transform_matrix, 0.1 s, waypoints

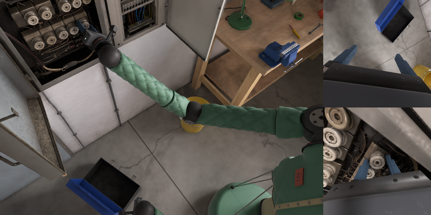R 1087 -517 1309, 70 -71 0, -52 -51 -68, 49. L 776 134 723, 26 0 -96, 0 -100 0, 110. Camera 672 234 2042, 4 -49 -87, -99 -14 4
right matrix: -0.486 -0.518 0.704 1.087 -0.481 -0.513 -0.710 -0.517 0.730 -0.684 0.000 1.309; gripper: 0.049
left matrix: 0.964 0.000 0.265 0.776 0.000 -1.000 0.001 0.134 0.265 -0.001 -0.964 0.723; gripper: 0.110

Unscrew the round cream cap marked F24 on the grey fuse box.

right matrix: -0.708 -0.068 0.703 1.087 -0.699 -0.075 -0.712 -0.519 0.101 -0.995 0.005 1.309
left matrix: 0.966 -0.001 0.257 0.777 -0.002 -1.000 0.002 0.133 0.257 -0.002 -0.966 0.722
